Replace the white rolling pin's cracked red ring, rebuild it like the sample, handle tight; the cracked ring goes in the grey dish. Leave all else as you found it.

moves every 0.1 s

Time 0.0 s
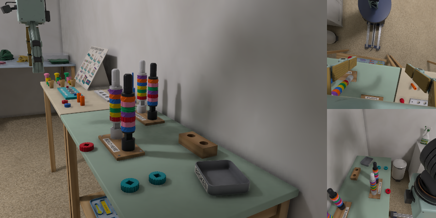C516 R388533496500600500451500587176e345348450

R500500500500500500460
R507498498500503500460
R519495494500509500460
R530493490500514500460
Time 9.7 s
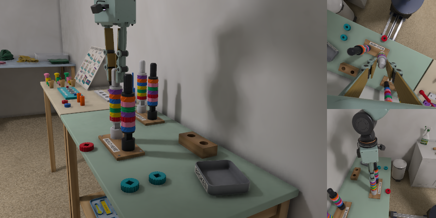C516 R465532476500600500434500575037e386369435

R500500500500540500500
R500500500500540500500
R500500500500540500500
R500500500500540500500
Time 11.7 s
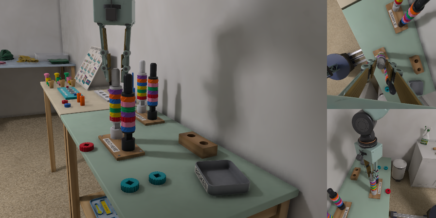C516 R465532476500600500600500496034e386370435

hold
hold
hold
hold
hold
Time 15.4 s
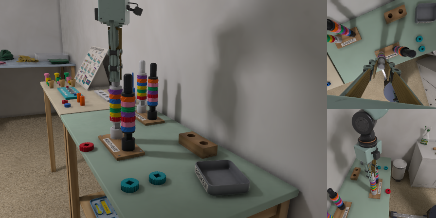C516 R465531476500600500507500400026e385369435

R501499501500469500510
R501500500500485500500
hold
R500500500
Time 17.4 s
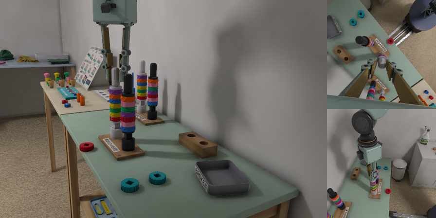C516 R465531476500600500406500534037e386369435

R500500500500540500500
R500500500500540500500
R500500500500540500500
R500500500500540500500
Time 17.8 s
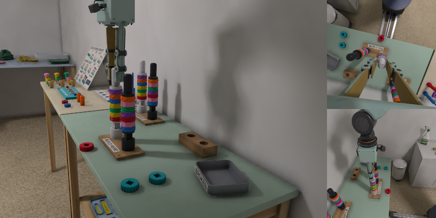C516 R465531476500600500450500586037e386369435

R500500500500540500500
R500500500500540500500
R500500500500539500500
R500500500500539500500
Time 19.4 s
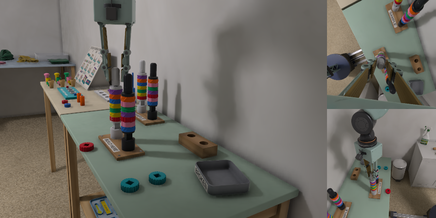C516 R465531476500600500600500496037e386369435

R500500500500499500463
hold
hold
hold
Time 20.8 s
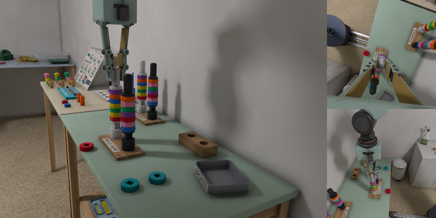C516 R465531476500600500578500563026e385369435

R501499500500459500500
R501499501500459499500
R501499500500459500500
R501499501500459500500
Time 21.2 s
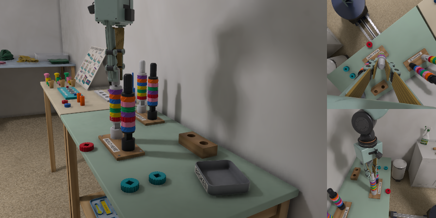C516 R465531476499600500519501598026e385369435

R501499500500460500500
R501499501501460499500
R501499501501459500500
R502499501500459500500
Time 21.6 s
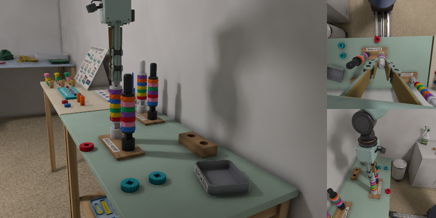C516 R465531475500600500466500594026e385369435

R501499501500459500500
R501499501501459500500
R501499501501459500500
R501499501501460500500
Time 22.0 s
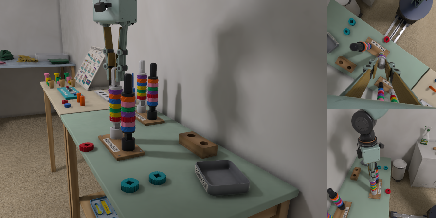C516 R465531475500600499418500557026e385369435

R501499501501459500500
R501499501501459500500
R501499501500459500500
R501499501500459500500
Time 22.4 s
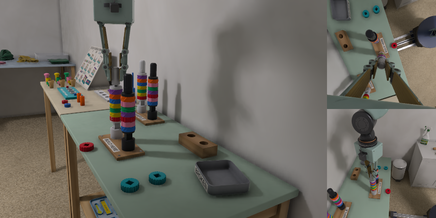C516 R465531475500600499400500490026e385369435

R501499501501459500500
R501499501501460500500
R501499501500460500500
R501499501500459500500
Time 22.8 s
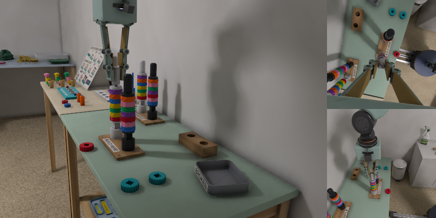C516 R465531475500600500424500435026e385369435

R501499501500459500500
R501499501500459500500
R501499501500459500500
R501499501500459500500
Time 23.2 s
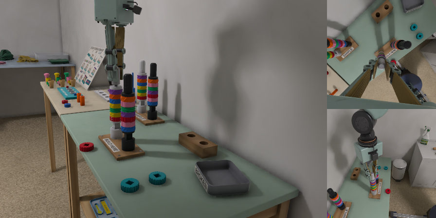C516 R465531475500600500477500403026e385369435

R501499501500460500500
R501499501500460500500
R501499501500468500511
R501499501500485500500
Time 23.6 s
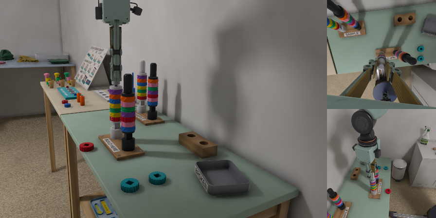C516 R465530476500600500527500404032e385369435

R501499500500496500500
hold
R499500500500509500500
R499500500500525499500
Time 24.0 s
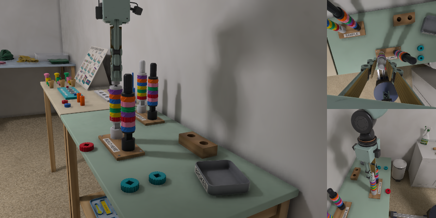C516 R465530476500600500523500403037e385369435

R500500500500536499500
R500500500500540500500
R501500500500540500500
R500500500500539500500
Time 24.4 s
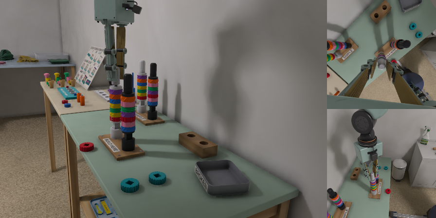C516 R465530476500600500466500406037e385369435

R500500500500539500500
R500500500500539500500
R500500500500539500500
R500500500500539500500
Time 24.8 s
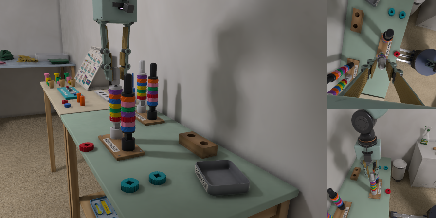C516 R465530476500600500414500449037e385369435

R500500500500539500500
R500500500500539500500
R500500500500539500500
R500500501500539500500
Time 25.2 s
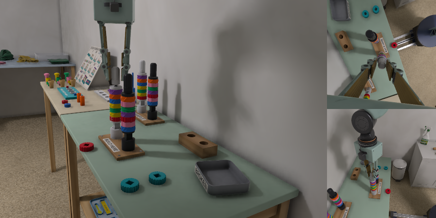C516 R465530476500600500400500507037e385369435

R500500500500539500500
R500500500500539500500
R500500500500539500500
R500500500500539500500
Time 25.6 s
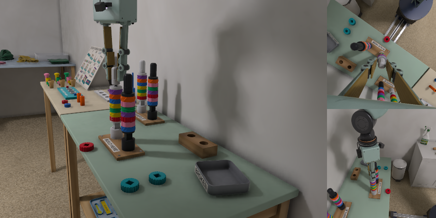C516 R465530476500600500422500563037e385369435

R500500500500539500500
R500500500500539500500
R500500500500539500500
R500500500500539500500
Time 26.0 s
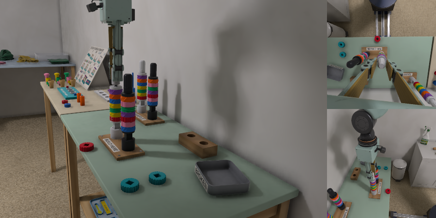C516 R465530476500600500472500596037e385369435

R500500500500539500500
R500500500500539500500
R500500500500539500500
R500500500500539500500
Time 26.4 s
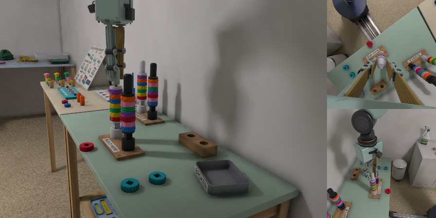C516 R465530476500600500531500595037e385369435

R500500500500539500500
R500500500500539500500
R500500500500539500500
R500500500500539500500
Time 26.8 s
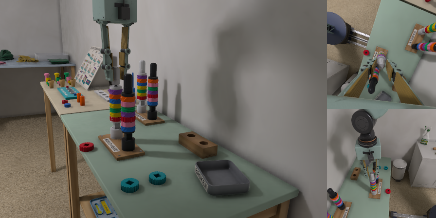C516 R465530476500600500580500560037e385369435

R500500500500539500500
R500500500500539500500
R500500500500539500500
R500500500500539500500
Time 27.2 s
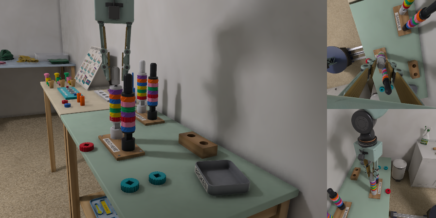C516 R465530476500600500600500504037e385369435

R500500500500539500500
R500500500500539500500
R500500500500539500500
R500500500500539500500
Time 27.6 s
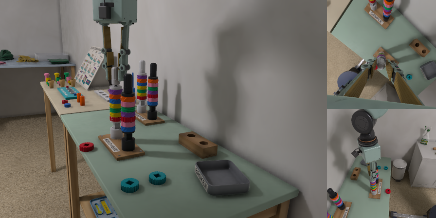C516 R465530476500600500584500446037e385369435

R500500500500527500500
R500500500500511500500
hold
R500500500500500500463
hold
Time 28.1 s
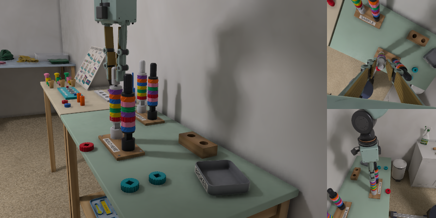C516 R465530476500600500573500432037e385369435

hold
hold
hold
hold
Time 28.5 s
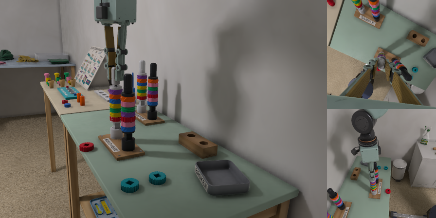C516 R465530476500600500574500432026e385369435

hold
hold
R500500500500482500500
R500499500500465500500
R500499500500460500500
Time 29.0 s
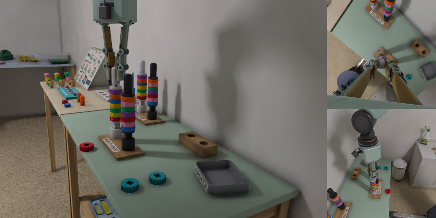C516 R465530476500600500589500454026e385369435

R501499500500460500500
R501499500500460500500
R501499500500460499500
R501499500500460499500
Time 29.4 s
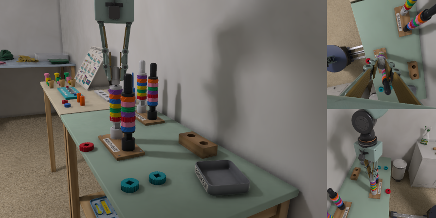C516 R465530476500600500598500522026e385369435

R501499500500460500500
R501499500500460500500
R501499500500460499500
R502499500500460500500
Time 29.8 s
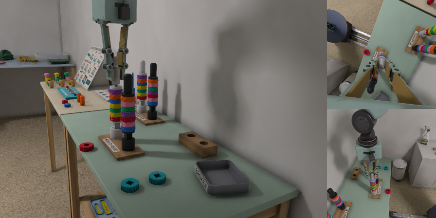C516 R464530476500600500567500574026e385369435

R502499500500460500500
R502499500500460499500
R502499500500460499500
R502499500500460499500
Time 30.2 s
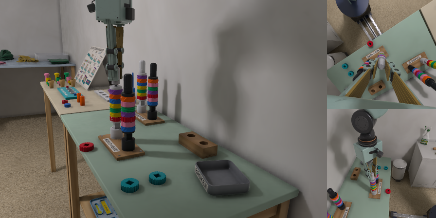C516 R464530475499600500511500599026e385369435

R502499501500460499500
R502499501500460499500
R502499501500460500500
R502499501501460500500
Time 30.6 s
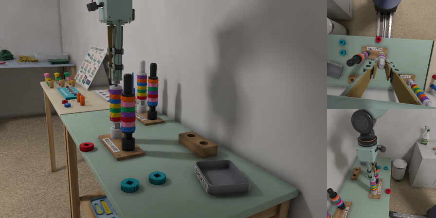C516 R464530475499600499451500587026e385369435

R502499501501460499500
R502499501501460499500
R502499501501460500500
R502499501501460500500
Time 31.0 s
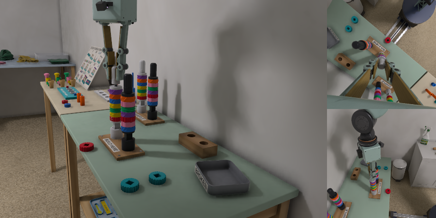C516 R465530475500600500410500543026e385369435

R502499502501460500500
R501499502500460500500
R501499502501460500500
R501499501501460500500
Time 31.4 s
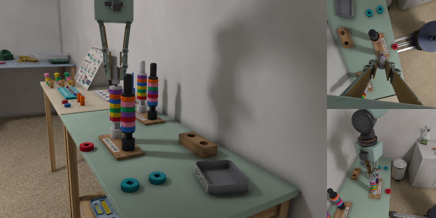C516 R465530475500600500402500482026e385369435

R501499501501460500500
R501499502500460500500
R501499502500460500500
R500500501500460500500
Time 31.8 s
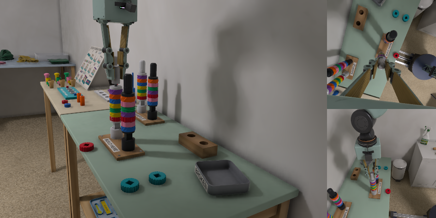C516 R465530475500600499430499428026e385369435

R500500501501460500500
R500499501501470500500
R500499501501486500500
R500499501
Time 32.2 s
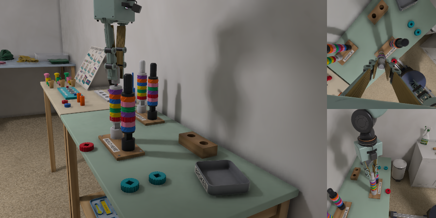C516 R465530476500600500460500408026e385369434

R500498501
hold
R500499500
hold
